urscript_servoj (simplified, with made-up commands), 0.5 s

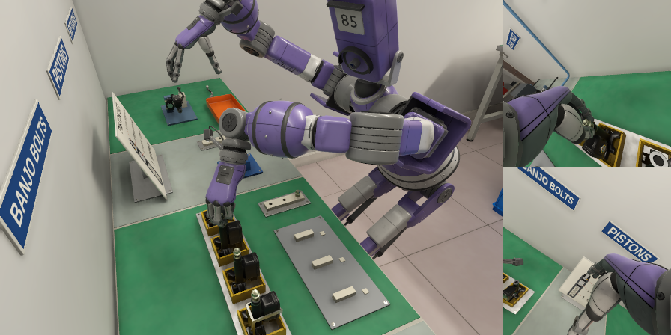R joints 155 27 -70 73 -102 103 -136, 586 -121 1182, 0 0 -100, 100 0 0, 96, tips 15 -12 123, 21 106 124, 4 106 125, -13 107 122. L joints 154 28 -115 88 80 -90 106, 624 172 935, -1 0 -100, -65 -76 0, 5, tips 15 -38 124, 24 -60 125, 6 -56 124, -10 -40 61. Torso joints 275. Base. Camera 733 726 1491, -26 -76 -59, -94 35 -4
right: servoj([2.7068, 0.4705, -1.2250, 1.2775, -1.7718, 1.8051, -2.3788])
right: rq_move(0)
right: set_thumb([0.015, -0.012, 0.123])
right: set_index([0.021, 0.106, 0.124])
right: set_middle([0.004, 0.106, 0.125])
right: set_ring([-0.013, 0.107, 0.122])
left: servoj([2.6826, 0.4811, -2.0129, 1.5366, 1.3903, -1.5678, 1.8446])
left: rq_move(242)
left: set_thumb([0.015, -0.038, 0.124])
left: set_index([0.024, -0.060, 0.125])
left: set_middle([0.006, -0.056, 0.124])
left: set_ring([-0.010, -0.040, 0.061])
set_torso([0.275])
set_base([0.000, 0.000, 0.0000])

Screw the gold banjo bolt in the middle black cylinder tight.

right: servoj([2.7043, 0.4712, -1.2258, 1.2792, -1.7725, 1.8037, -2.3783])
left: servoj([2.6038, 0.8248, -1.8677, 1.6829, 1.4565, -1.0269, 0.6895])
left: rq_move(255)
left: set_thumb([0.016, -0.050, 0.120])
left: set_index([0.022, -0.053, 0.123])
left: set_middle([0.006, -0.052, 0.123])
left: set_ring([-0.010, -0.042, 0.056])
set_torso([0.276])
set_base([0.000, 0.000, -0.0001])
